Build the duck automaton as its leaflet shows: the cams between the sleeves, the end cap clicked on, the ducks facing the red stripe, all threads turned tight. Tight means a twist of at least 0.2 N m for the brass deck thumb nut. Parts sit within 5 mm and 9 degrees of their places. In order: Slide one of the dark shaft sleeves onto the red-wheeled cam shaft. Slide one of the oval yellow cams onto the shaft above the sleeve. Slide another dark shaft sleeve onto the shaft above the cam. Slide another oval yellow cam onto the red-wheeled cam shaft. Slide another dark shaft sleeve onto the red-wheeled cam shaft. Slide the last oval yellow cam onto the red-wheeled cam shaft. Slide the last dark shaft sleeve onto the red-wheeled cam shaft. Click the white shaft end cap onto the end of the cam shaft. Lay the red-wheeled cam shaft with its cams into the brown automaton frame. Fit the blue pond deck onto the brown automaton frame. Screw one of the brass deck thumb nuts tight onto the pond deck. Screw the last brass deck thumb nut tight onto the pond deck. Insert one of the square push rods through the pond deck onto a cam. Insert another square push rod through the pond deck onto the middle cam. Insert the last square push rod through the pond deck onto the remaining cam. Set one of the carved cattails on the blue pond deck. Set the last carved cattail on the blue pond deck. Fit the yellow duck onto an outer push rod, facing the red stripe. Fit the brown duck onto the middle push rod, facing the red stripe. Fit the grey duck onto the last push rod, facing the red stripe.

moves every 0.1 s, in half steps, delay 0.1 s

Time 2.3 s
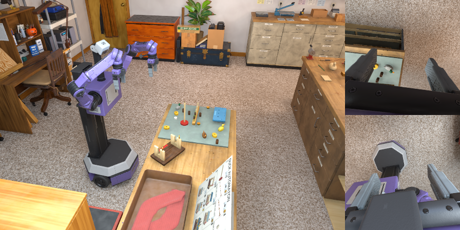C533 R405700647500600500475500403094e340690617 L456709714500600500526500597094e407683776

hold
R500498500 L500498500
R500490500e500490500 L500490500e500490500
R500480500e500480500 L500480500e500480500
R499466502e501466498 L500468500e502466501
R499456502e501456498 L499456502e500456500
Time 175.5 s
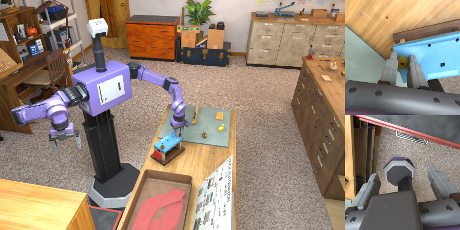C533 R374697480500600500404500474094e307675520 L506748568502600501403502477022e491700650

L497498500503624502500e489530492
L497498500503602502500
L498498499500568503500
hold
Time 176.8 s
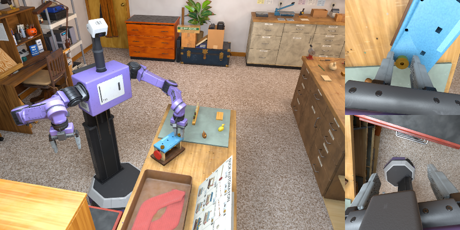C533 R373697480500600500404500474094e307675520 L505748568502600501410501544033e490704650

L500500500500440500500e501494498
L500498500498408499500
L500500500498384499500e504486501
L502500501498372496500
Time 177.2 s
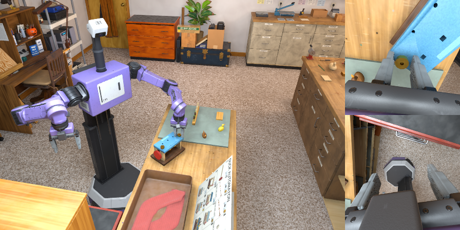C533 R373697480500600500404500474094e307675520 L505748568502600502400501509033e490702650

L502500501500368497500e505482504
L502500501500368497500
L500498500497366498500e506482502
L500498500497366498500
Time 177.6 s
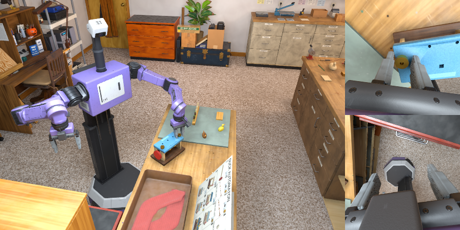C533 R373697480500600500404500474094e307675520 L506748568502600502422503437033e491699650

L499500502497366498500e506480502
L499500502500368497500
L500500500500368497500e502482501
L500500500500368497500
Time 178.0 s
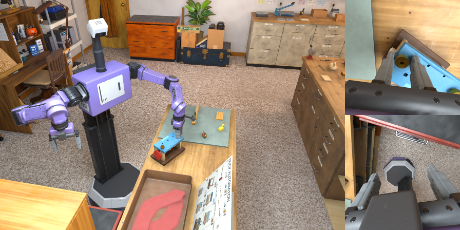C533 R374697480500600500404500474094e307675520 L505748569502600502489503401033e492695650

L500500500497366498500e504482498
L500500500497366498500
L500498500497366498500e503480502
L500498500498368499500
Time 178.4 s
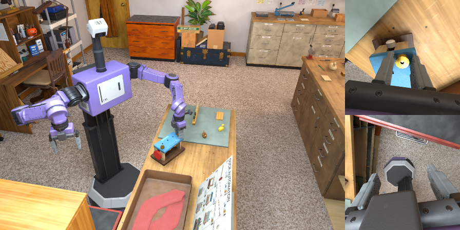C533 R373697480500600500404500474094e307675520 L505748568501600502562501422033e493691650

L500498500498368499500e501482498
L500500500500368497500
L499500502500366497500e501476498
L500500500498366496500
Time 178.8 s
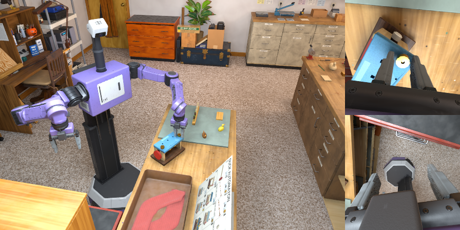C533 R373697480500600500404500474094e307675520 L505748568501600502599499488033e493687650

L500500500497366498500e500478503
L502498501497368498500
L499500502498368499500e499478502
L500500500498368499500
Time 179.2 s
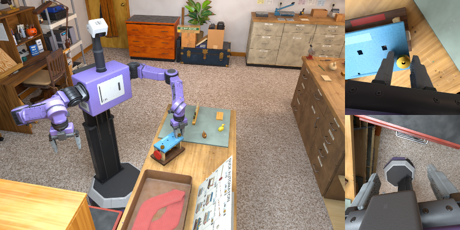C533 R373697480500600500404500474094e307675520 L505748568501600502579498561033e493683650

L500500500498366499500e498476496
L500498500498366496500e498476496
L500498500498374496500
L499500502500392497500
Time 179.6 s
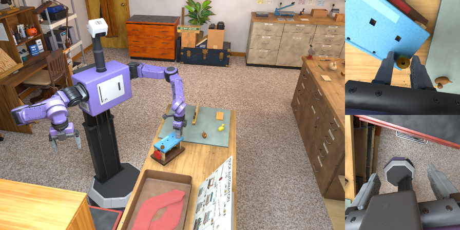C533 R373697480500600500404500474094e307675520 L505748568501600502513498599033e493679649

L500498500498420499500e498486496
L500500500498452499500
hold
hold
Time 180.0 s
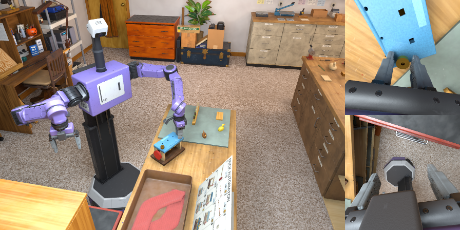C533 R373697480500600500404500474094e307675520 L505747568502600502469499595033e492677649

hold
hold
L500500500500502500467
hold
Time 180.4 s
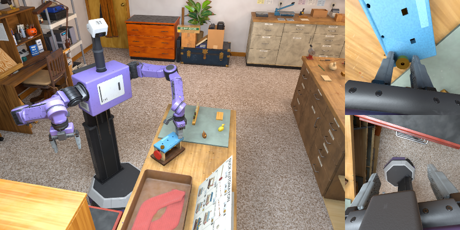C533 R373697480500600500404500474094e307675520 L505748568502600502468499595028e492677649

hold
hold
L500500500502508501500
L500500500502530501500
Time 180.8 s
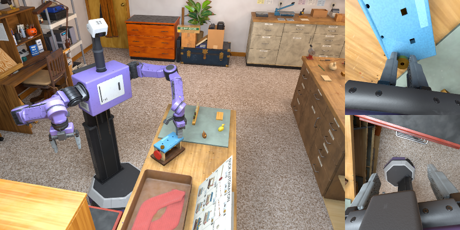C533 R373697480500600500404500474094e307675520 L505748569502600502469499595022e492677649

L500500500500560503500
L500500500500592503500e504520505
L500500500502614504500
L500500500503626502500e503530500
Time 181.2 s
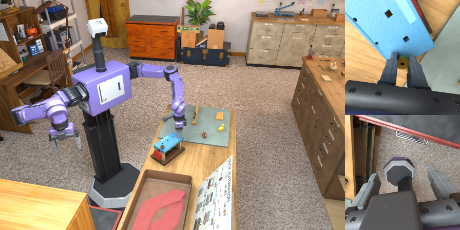C533 R373697480500600500404500474094e307675520 L505748569501600501513499599022e493679650

L501500498503632502500
L501500498503632502500e502528501
L501500498503632502500
L500500497503632502500e499530502
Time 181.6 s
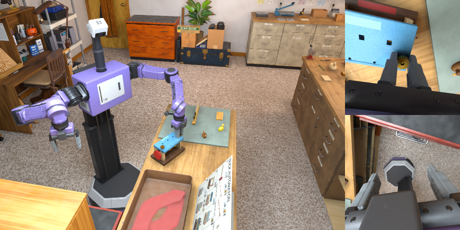C533 R373697480500600500404500474094e307675520 L505748569501600502578498562022e493683650

L500500497503632502500
L500500497502632504500e498528499
L500498497502632504500
L498498496500634503500e498530499
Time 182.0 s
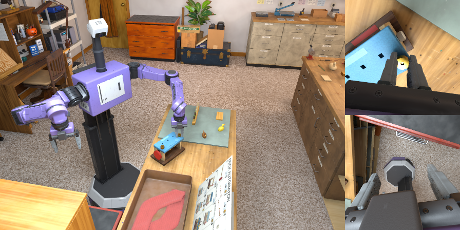C533 R374697480500600500404500474094e307675520 L506748569501600503599499490022e493688650

L498498496500634503500
L497498498502634504500
L497498498502632504500e497524498
L497498498502632504500
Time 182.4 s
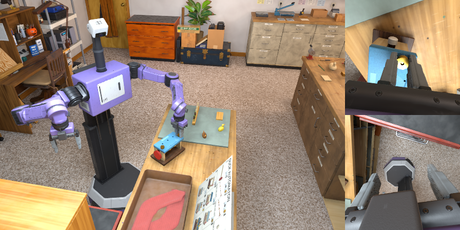C533 R374697480500600500404500474094e307675520 L506748569502600502564501423022e493691651

L497498498502632504500e495528496
L497498498502632504500
L496498499502632504500e495524496
L496498499502634504500
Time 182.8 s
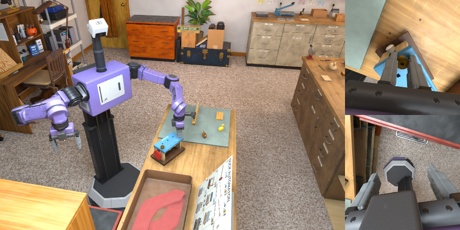C533 R374697480500600500404500474094e307675520 L506748569502600502492502400022e492696651

L496498499503634502500e494524495
L496498499503634502500
L496498499503632502500e492524494
L497498500503632502500
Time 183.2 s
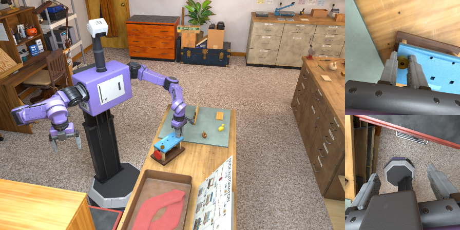C533 R374697480500600500404500474094e307675520 L506748568502600501424502435022e491699650

L497498500503632502500e492524494
L497498500503632502500
L497498500503626502500e492520494
L497498500503608502500
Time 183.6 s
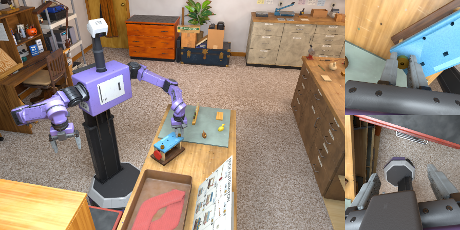C533 R374697480500600500404500474094e307675520 L506748568502600502400502506022e490703650

L499498502503582502500
L499498502502548501500
hold
hold
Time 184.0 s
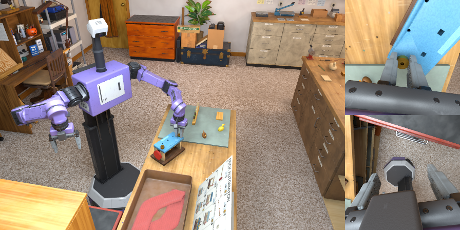C533 R374697480500600500404500474094e307675520 L506748568502600502409501541022e490704649

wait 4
L499496502
hold
hold
L499496502499500502511
hold
hold
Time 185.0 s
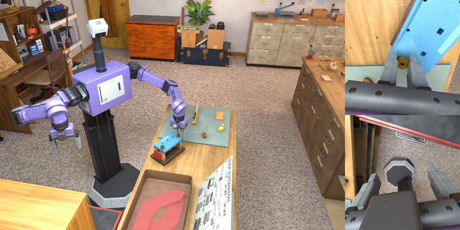C533 R374697480500600500404500474094e307675520 L505747568502600501409501541033e490704650

hold
L500502500500490500500
L500502500501468498500e500500497
L500500500501440498500
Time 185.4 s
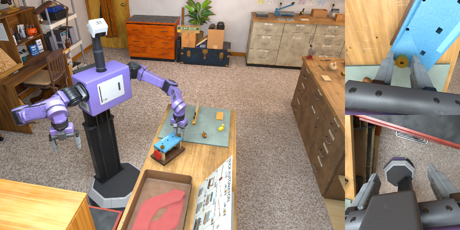C533 R374697480500600500404500474094e307675520 L505747568501600501408501539033e490704650

L500500500500408497500e503490500
L500498500498384499500
L500500500497372498500e505486504
L500500500497368498500
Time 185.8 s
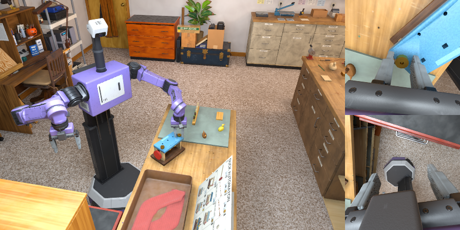C533 R373697480500600500404500474094e307675520 L505747568502600502401502487033e491701650

L500500500497368498500
L502498501500366497500e505478504
L500498503498366499500
L499500502498366499500e504482501
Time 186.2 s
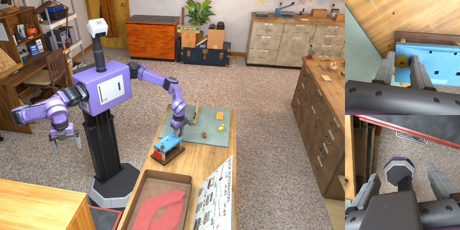C533 R373697480500600500404500474094e307675520 L505747568502600502439503421033e492698650

L500500500498368496500
L500500500500368497500e503480500
L500500500500368497500
L500500500497366498500e504480498
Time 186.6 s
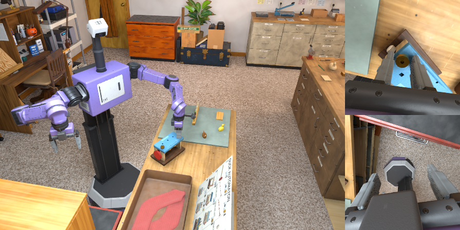C533 R373697480500600500404500474094e307675520 L505747568502600502512502401033e492694650

L500500500497366498500
L499500502497366498500e504480505
L502498501498368499500
L500498500498368499500e501480498
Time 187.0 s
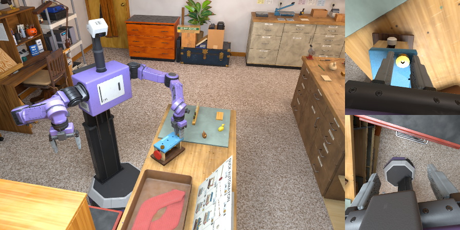C533 R373697480500600500404500474094e307675520 L505747568502600502579500438033e493690651

L500498500500368497500
L500500500500366497500e500478500
L500500500500366497500
L500500500497366498500e500480503
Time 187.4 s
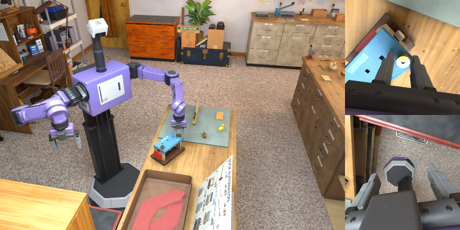C533 R373697480500600500404500474094e307675520 L505747568501600502599498511033e493686650

L500500500497368498500
L499500502497368498500e500478503
L500500500498368499500
L500498500498366499500e498476496
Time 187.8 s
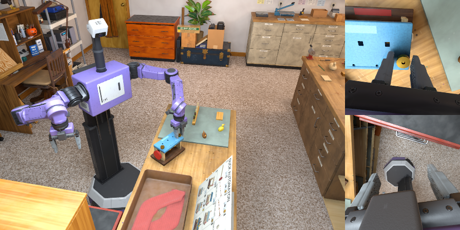C533 R373697480500600500404500474094e307675520 L505747568501600502563498578033e493682650

L500498500500366497500
L500498500498374496500e498480496
L500500500500392497500
L499500502498420499500
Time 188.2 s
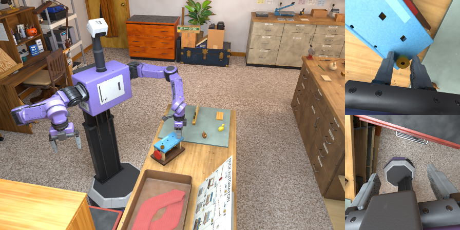C533 R373697480500600500404500474094e307675520 L505747568502600502492498600033e493678649

L502500501498452499500
hold
L502500501
hold
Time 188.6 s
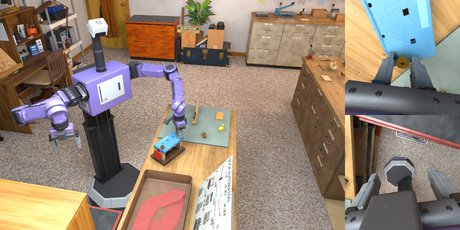C533 R373697480500600500404500474094e307675520 L505747568502600502464499593033e492676649

hold
hold
hold
L500500500
L500502500
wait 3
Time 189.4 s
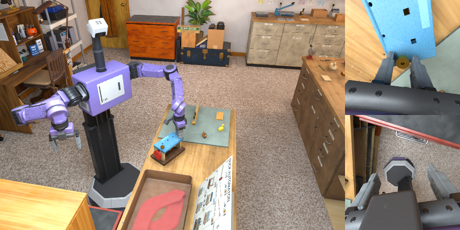C533 R373697480500600500404500474094e307675520 L505748568502600502464499593033e492676649

L500500500500500500467
hold
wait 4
L501502498500502500500
L501504498500520500500
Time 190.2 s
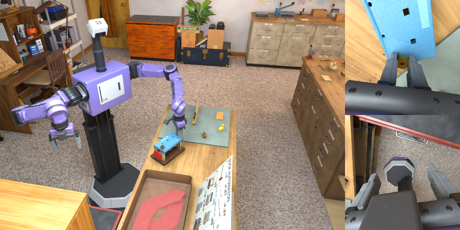C533 R373697480500600500404500474094e307675520 L505748568502600502464499593022e492676649

L500504500502544501500e502514501
L500504500500576503500
L501504498502604504500e502524507
L501504498502622504500e503528500
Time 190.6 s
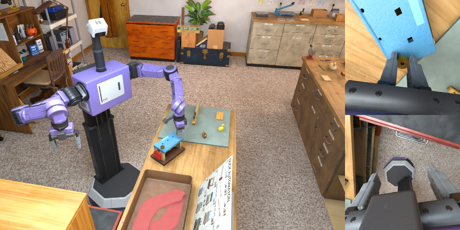C533 R373697480500600500404500474094e307675520 L505748569502600501492499600022e493678650

L501504498503630502500
L501504498503632502500e502528501
L500504497503632502500
Re500500500 L500504497503632502500e500532500
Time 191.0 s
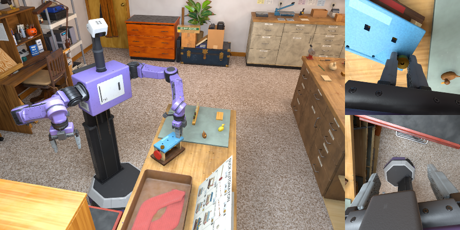C533 R373697480500600500404500474094e307675520 L505748569501600501561498579022e493683650

L500504497503632502500
L500504497503634502500e498532499
L500504497502634504500
L500502497502632504500e498526499
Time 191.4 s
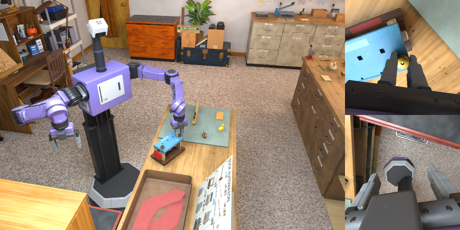C533 R373697480500600500404500474094e307675520 L506748569501600502599498514022e493687650

L498502496502632504500
L498502496502632504500e496530502
L498502496502634504500
L498502496502634504500
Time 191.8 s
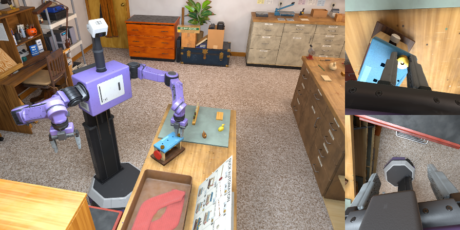C533 R374697480500600500404500474094e307675520 L506748569502600503581500442022e493691650

L497502498502632504500e497522498
L497502498502632504500
L497502498502632504500e496526499
L497502498502634504500
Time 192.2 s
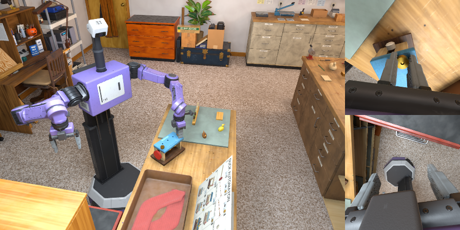C533 R374697480500600500404500474094e307675520 L506748569502600502518502402022e492694650

L497502498502634504500e494528495
L497502498502634504500
L497502498503632502500e492528494
L497502498503632502500
